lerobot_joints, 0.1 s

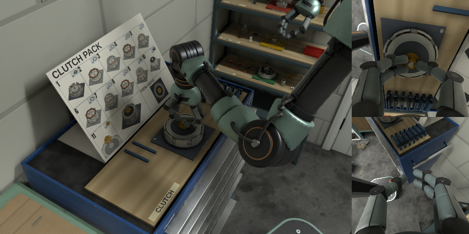R joints 13 13 102 59 -100 24, 489 -139 171, 9 70 -71, 99 -13 0, 12, tips 0 -15 145, 12 14 147, -12 14 146. L joints -1 32 105 33 -102 -145, 413 381 67, 0 0 -100, 89 46 1, 14, tips 0 19 130, 12 -12 132, -12 -11 131. Torso joints 943. Base. Camera -171 843 757, 60 -44 -67, -59 -81 1
{"right_j1.pos": 12.6, "right_j2.pos": 13.2, "right_j3.pos": 102.2, "right_j4.pos": 58.9, "right_j5.pos": -100.2, "right_j6.pos": 24.4, "right_grip.pos": 9, "right_thumb_x.pos": 0.0, "right_thumb_y.pos": -15.0, "right_thumb_z.pos": 145.5, "right_index_x.pos": 11.5, "right_index_y.pos": 14.1, "right_index_z.pos": 146.8, "right_middle_x.pos": -11.5, "right_middle_y.pos": 13.8, "right_middle_z.pos": 146.2, "left_j1.pos": -0.6, "left_j2.pos": 32.3, "left_j3.pos": 105.0, "left_j4.pos": 32.9, "left_j5.pos": -101.8, "left_j6.pos": -144.5, "left_grip.pos": 11, "left_thumb_x.pos": 0.0, "left_thumb_y.pos": 19.0, "left_thumb_z.pos": 129.7, "left_index_x.pos": 11.5, "left_index_y.pos": -12.4, "left_index_z.pos": 131.5, "left_middle_x.pos": -11.5, "left_middle_y.pos": -11.1, "left_middle_z.pos": 131.2, "t1.pos": 942.5, "forward.pos": 0.0, "left.pos": 0.0, "turn_left.pos": 0.0}

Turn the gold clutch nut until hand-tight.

{"right_j1.pos": 12.6, "right_j2.pos": 13.3, "right_j3.pos": 102.2, "right_j4.pos": 59.0, "right_j5.pos": -100.2, "right_j6.pos": 24.4, "right_grip.pos": 9, "right_thumb_x.pos": 0.0, "right_thumb_y.pos": -15.1, "right_thumb_z.pos": 145.5, "right_index_x.pos": 11.5, "right_index_y.pos": 14.2, "right_index_z.pos": 146.8, "right_middle_x.pos": -11.5, "right_middle_y.pos": 13.8, "right_middle_z.pos": 146.2, "left_j1.pos": -0.4, "left_j2.pos": 32.1, "left_j3.pos": 104.8, "left_j4.pos": 32.6, "left_j5.pos": -101.9, "left_j6.pos": -122.7, "left_grip.pos": 19, "left_thumb_x.pos": 0.0, "left_thumb_y.pos": 22.8, "left_thumb_z.pos": 129.7, "left_index_x.pos": 11.5, "left_index_y.pos": -19.5, "left_index_z.pos": 131.0, "left_middle_x.pos": -11.5, "left_middle_y.pos": -18.1, "left_middle_z.pos": 130.7, "t1.pos": 942.5, "forward.pos": 0.1, "left.pos": 0.0, "turn_left.pos": 0.0}
